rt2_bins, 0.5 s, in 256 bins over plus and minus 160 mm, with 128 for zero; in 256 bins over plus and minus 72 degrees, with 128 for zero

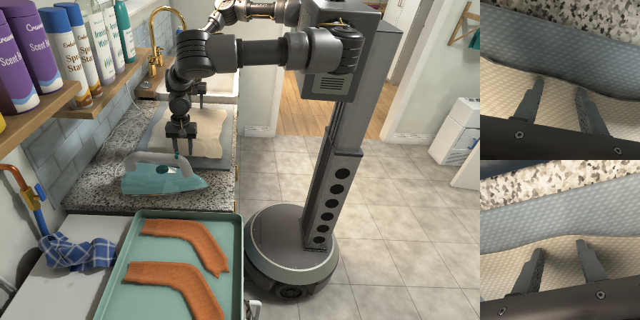R 569 -234 33, 0 0 -100, -100 -6 0, 44. L 545 159 33, 0 0 -100, 100 7 0, 44. Base. Camera 300 1041 681, 2 -80 -61, -100 -6 5

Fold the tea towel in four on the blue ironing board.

0 128 128 128 128 128 128 153 128 129 127 128 128 128 154 128 128 128
